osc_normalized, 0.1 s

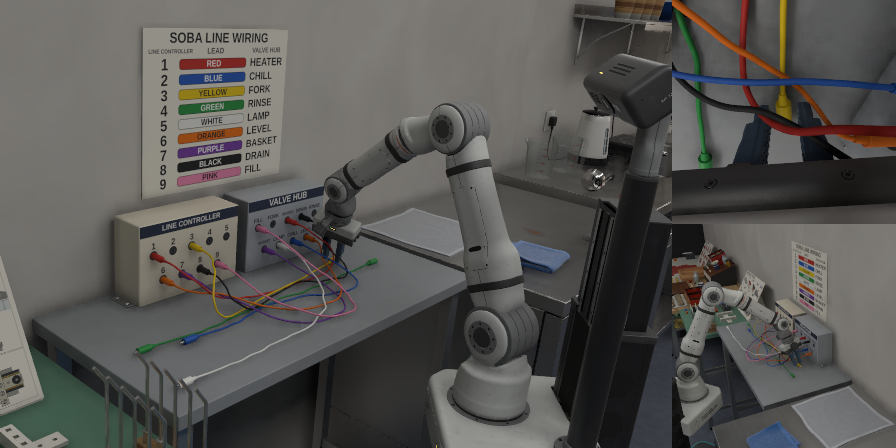R 386 -447 24, 4 -36 -93, 91 -38 18, 23. Base. Camera 436 1271 681, -3 -95 -32, -100 0 9

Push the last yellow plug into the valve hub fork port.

[0.000, 0.000, 0.000, 0.000, 0.000, 0.000, 0.59, 0.000, 0.000, 0.000]
